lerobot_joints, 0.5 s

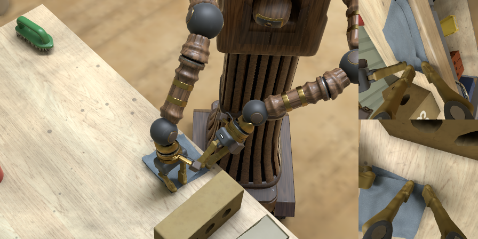R joints 112 -7 -23 72 -126 43 -87, 600 -267 20, 17 17 -97, 71 -71 0, 21. L joints 84 -1 70 75 -123 -27 -49, 531 -188 25, 39 -62 -68, -36 58 -73, 16. Torso joints 456. Camera 1375 -229 1422, -58 -2 -82, -5 100 1
{"right_j1.pos": 111.6, "right_j2.pos": -7.0, "right_j3.pos": -23.2, "right_j4.pos": 72.0, "right_j5.pos": -125.6, "right_j6.pos": 43.5, "right_j7.pos": -86.8, "right_grip.pos": 21, "left_j1.pos": 83.9, "left_j2.pos": -0.8, "left_j3.pos": 70.1, "left_j4.pos": 74.6, "left_j5.pos": -123.0, "left_j6.pos": -27.0, "left_j7.pos": -48.6, "left_grip.pos": 16, "t1.pos": 456.4}

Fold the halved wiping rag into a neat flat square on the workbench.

{"right_j1.pos": 115.8, "right_j2.pos": -7.8, "right_j3.pos": -24.1, "right_j4.pos": 74.7, "right_j5.pos": -126.3, "right_j6.pos": 45.7, "right_j7.pos": -86.6, "right_grip.pos": 29, "left_j1.pos": 87.5, "left_j2.pos": 0.5, "left_j3.pos": 70.5, "left_j4.pos": 78.3, "left_j5.pos": -121.0, "left_j6.pos": -28.6, "left_j7.pos": -47.6, "left_grip.pos": 20, "t1.pos": 456.3}
